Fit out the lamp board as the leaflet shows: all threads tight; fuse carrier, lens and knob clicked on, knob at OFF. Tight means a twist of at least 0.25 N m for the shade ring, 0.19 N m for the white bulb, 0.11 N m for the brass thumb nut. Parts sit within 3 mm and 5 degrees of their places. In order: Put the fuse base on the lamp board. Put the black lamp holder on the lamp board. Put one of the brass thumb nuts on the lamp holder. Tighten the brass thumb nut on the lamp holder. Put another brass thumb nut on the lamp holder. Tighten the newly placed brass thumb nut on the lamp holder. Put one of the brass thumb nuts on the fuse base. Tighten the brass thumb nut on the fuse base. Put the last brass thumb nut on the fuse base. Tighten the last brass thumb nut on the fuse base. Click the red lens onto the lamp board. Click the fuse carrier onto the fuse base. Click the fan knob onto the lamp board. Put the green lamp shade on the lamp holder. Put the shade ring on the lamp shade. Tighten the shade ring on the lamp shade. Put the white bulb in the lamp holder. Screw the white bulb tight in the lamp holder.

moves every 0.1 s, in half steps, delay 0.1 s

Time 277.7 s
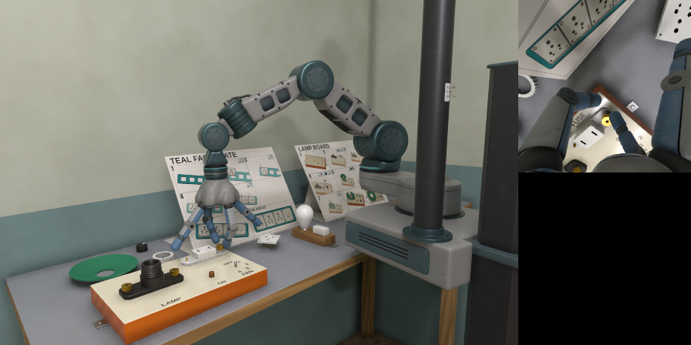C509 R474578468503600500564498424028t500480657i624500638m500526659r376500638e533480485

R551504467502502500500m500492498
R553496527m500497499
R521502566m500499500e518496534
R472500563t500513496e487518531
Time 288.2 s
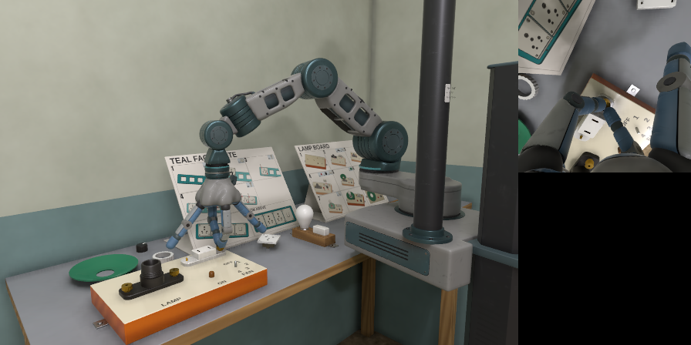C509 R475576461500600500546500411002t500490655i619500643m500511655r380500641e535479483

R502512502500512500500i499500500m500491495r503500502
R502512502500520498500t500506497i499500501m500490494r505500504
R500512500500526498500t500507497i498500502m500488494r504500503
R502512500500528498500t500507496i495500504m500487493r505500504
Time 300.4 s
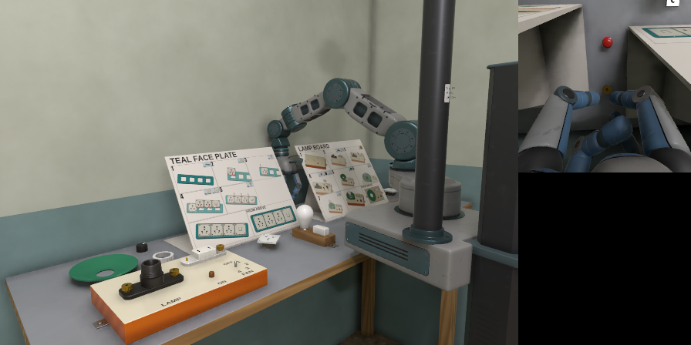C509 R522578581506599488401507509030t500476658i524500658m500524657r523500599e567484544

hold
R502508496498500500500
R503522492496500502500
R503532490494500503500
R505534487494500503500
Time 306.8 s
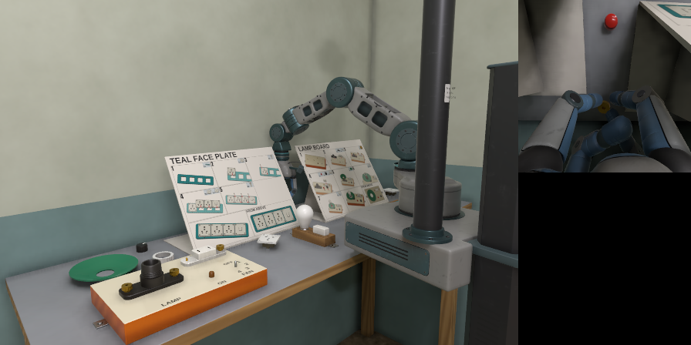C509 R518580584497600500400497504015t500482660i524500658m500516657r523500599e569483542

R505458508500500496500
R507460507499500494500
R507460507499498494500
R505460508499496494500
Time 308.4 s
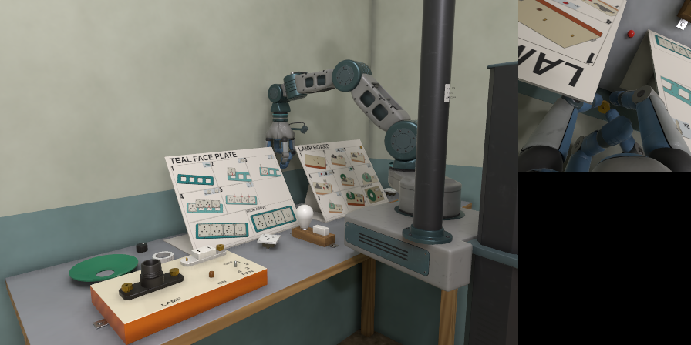C509 R518545587498600507405500469015t500482660i524500657m500516657r523500599e573471535

R496458496504488504500
R496458496504492504500
R496456496504494504500e509494491
R498450496504496504500
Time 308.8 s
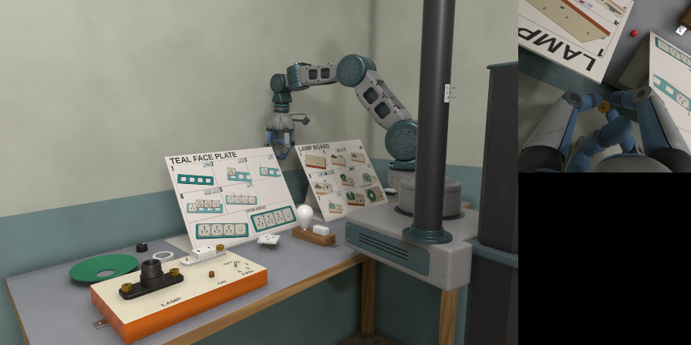C509 R517536587493599510408498460015t500482660i524500658m500516657r523500599e575468532

R496444496503498506500
R495440492505500506500
R500436484507506509500
R503438470508514515500
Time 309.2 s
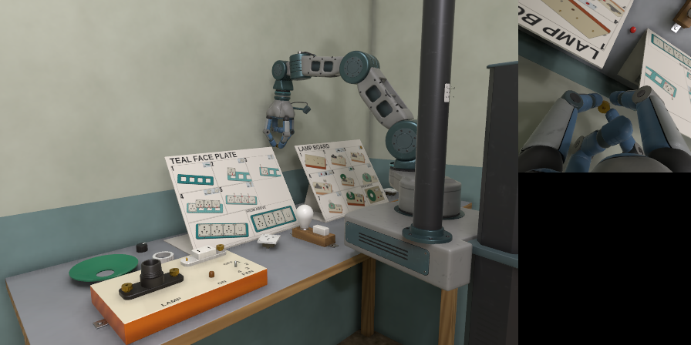C509 R517524586489599513409496458015t500482660i524500657m500516657r523500599e577466530

R511456453508520519500
R517476436510522521500
R522492423510524523500
R526502419510524523500
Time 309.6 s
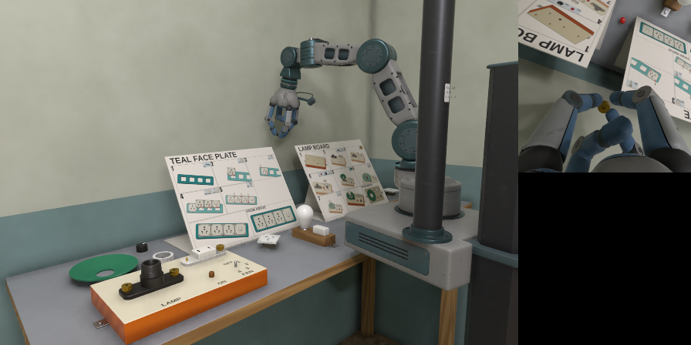C509 R518515579481596521406488468015t500482660i524500657m500516657r523500599e589459520

R528508417510522521500
R526512417508520519500
R521510431505514514500
R515508452503508508500
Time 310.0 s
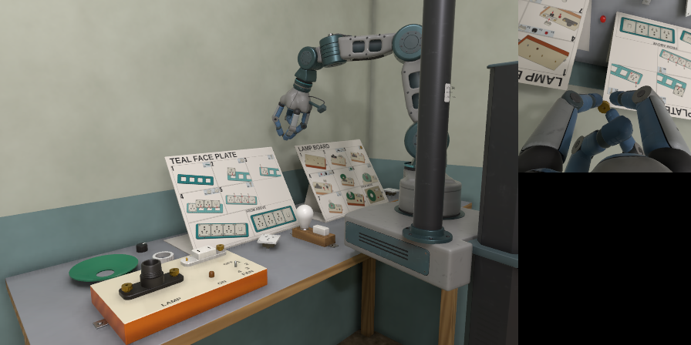C509 R523516559469588534405472484015t500482660i524500657m500516657r523500599e608454507

R505506475500504504500
hold
R500500500
hold
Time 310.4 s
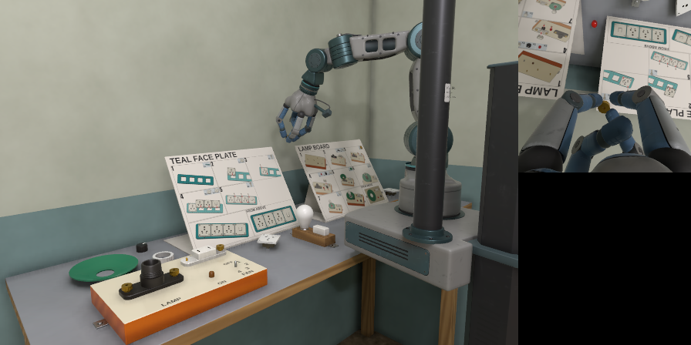C509 R525517553466586537406468488015t500482660i524500657m500516657r523500599e613453504

R498500496
R486510477498504502500
R473520455494510505500
R459532430491514513500
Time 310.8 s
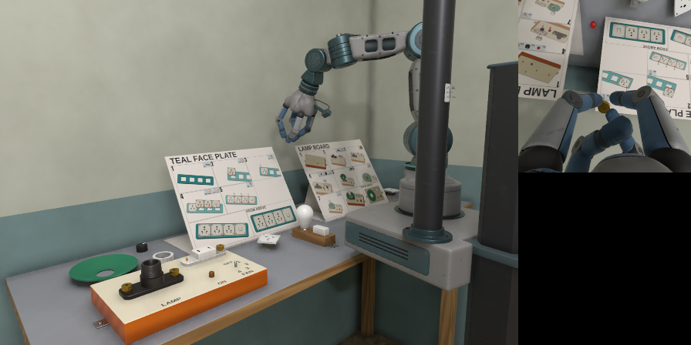C509 R524517551466587537406468489015t500482660i524500657m500516657r523500599e612453504

R447540413488518521500
R444542405483520528500e485504490
R444542405477520531500e485506488
R446542405473522527500
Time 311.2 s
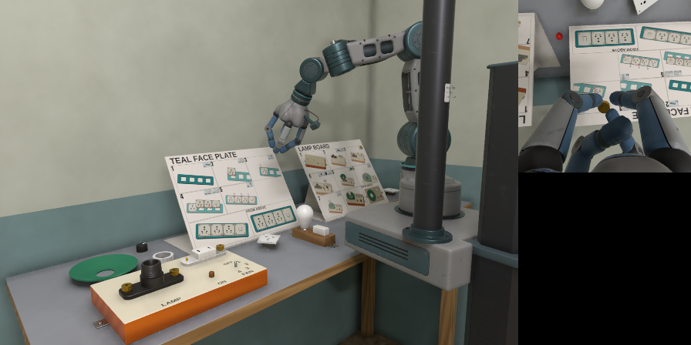C509 R513525534459584534411455504015t500482660i524500657m500516657r523500599e608454503

R442544405468522523500
R440544406466524520500
R442542405466526518500
R442542405463526516500
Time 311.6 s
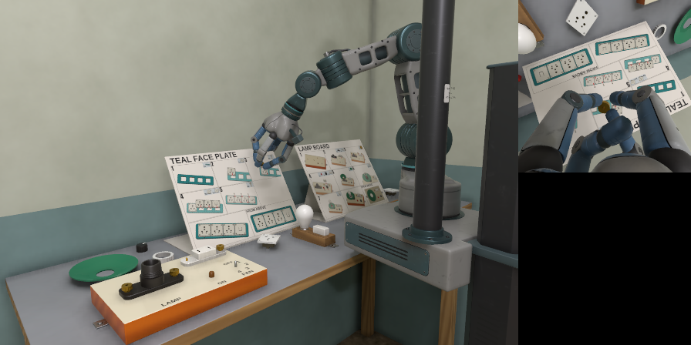C509 R502534516450583526422444527015t500482660i524500657m500516657r523500599e600455501

R442544407463528514500
R442542407463528512500
R442542407463528510500
R440544408465526508500
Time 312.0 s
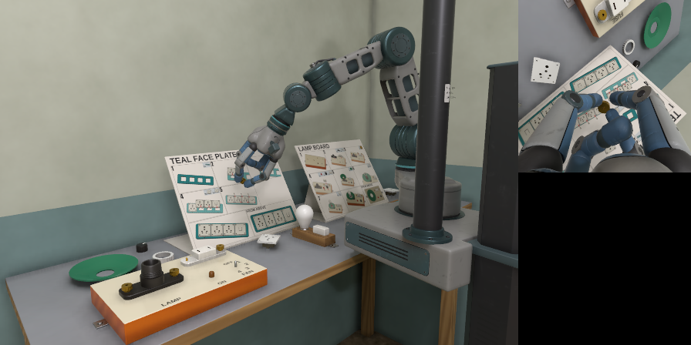C509 R488544493445582514438449559015t500482660i524500657m500516657r523500599e586459497

R440542406464526506500
R440542408468526497500
R438540410470526485500
R441538418478524466500
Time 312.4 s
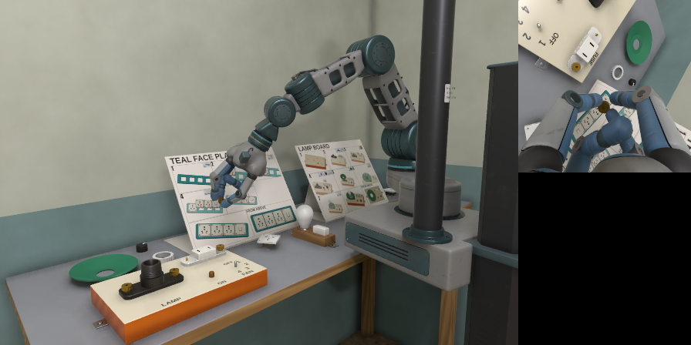C509 R475553473445583504454465582015t500482660i524500657m500516657r523500599e570465490

R444534425485522451500
R447532431490520445500
R449530435494518444500
R458526442497514456500
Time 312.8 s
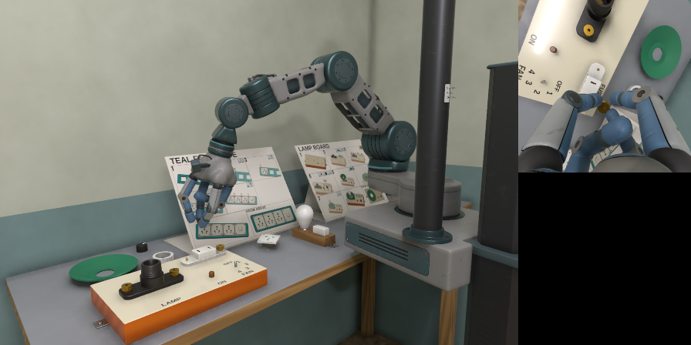C509 R463561456475597500462490592015t500482660i524500657m500516657r523500599e543476482

R467520453499510470500
R483510476498506484500
hold
R500500502
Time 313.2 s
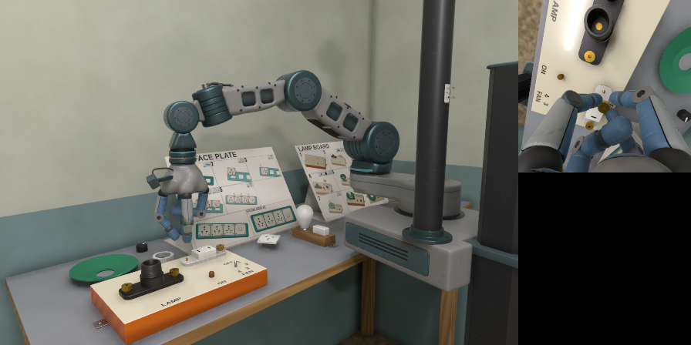C509 R457566446500600500469500595015t500482660i524500657m500516657r523500599e523487473

hold
R500502500
R500514500
R500526498
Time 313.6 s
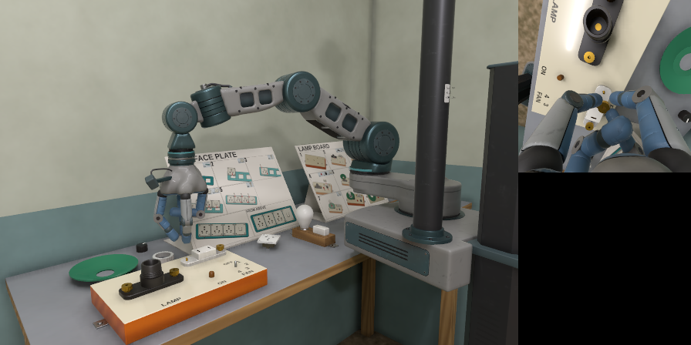C509 R457566446500600500469500595015t500482660i524500657m500516657r523500599e523487474

R498532498
R498532498500500502500
R500530500
R502524500
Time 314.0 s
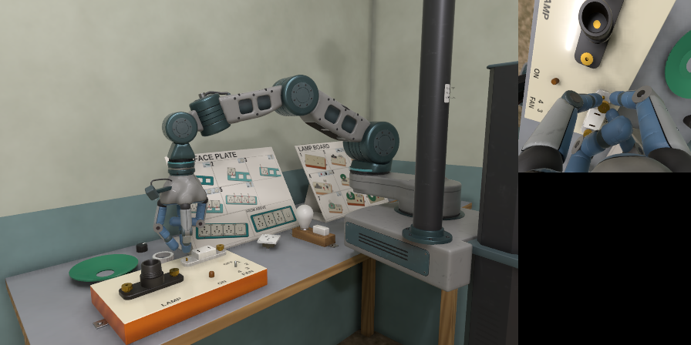C509 R457572446499600500469500595015t500482660i524500657m500516657r523500599e522490473

R500516500
R500512500
R500510500
R502508500
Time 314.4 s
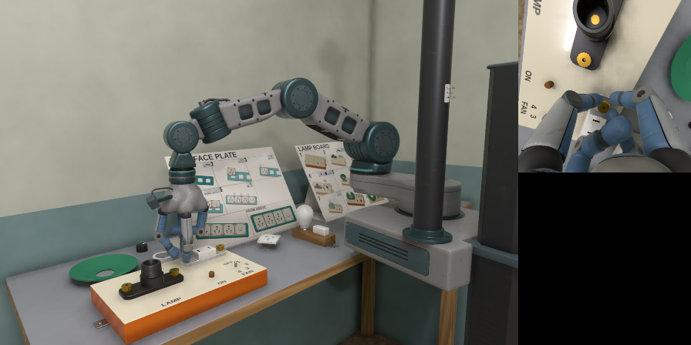C509 R457576446499600500469500595015t500482660i524500657m500516657r523500599e521491473

Rm500500502
hold
hold
Rm500495499
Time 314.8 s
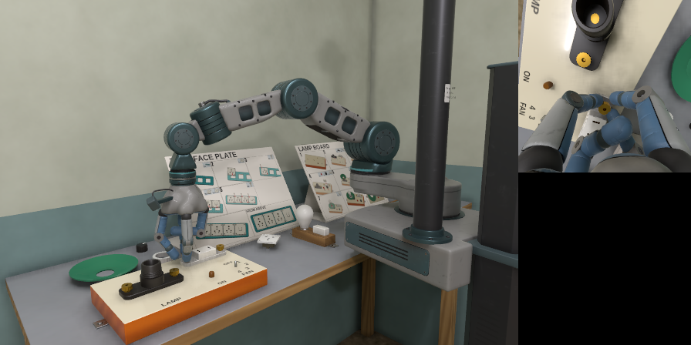C509 R457577446499600500469500595016t500484659i524500657m500519659r523500599e521491473

Rt500490500m500499500
Rt500491498m500501500
Rt500491498m500504500
Rt500493499m500504499
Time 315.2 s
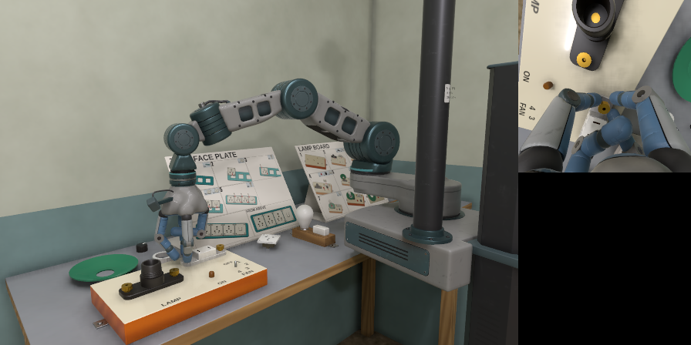C509 R457578446499600500469500595022t500478658i524500657m500519660r523500599e521491473

Rt500498501m500504499
Rt500501501m500502499
Rm500501498
Rt500502500
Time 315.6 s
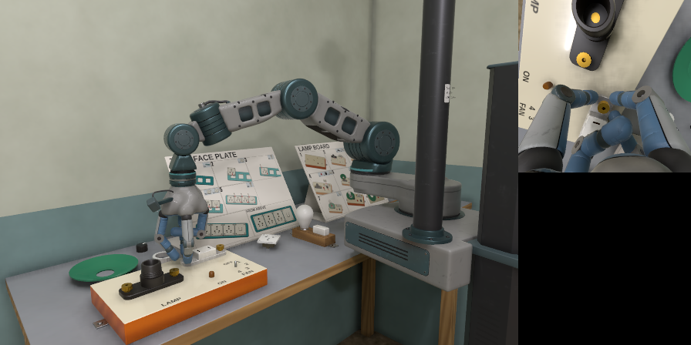C509 R457578446499600500469500595031t500474658i524500657m500523659r523500599e521491473

hold
Rm500501500
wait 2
R500488500
R500476500
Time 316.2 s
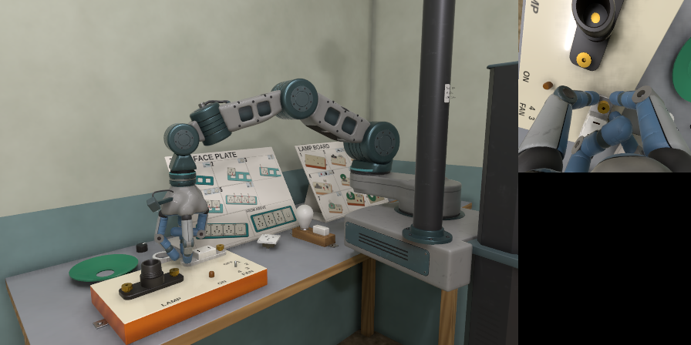C509 R457577446499600500469500595030t500476658i524500657m500524658r523500599e521491473

R502466498
R502464498500500498500
R502476498
hold
